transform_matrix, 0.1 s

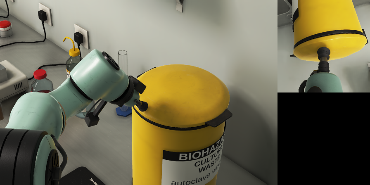R 802 256 381, 64 -1 -77, 1 100 0, 40. Camera 224 -354 1053, 54 59 -60, 74 -68 0
matrix: -0.767 0.008 0.641 0.802 0.005 1.000 -0.006 0.256 -0.641 -0.001 -0.767 0.381; gripper: 0.040

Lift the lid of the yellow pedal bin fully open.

matrix: -0.766 0.007 0.642 0.812 0.005 1.000 -0.005 0.257 -0.642 0.000 -0.766 0.370
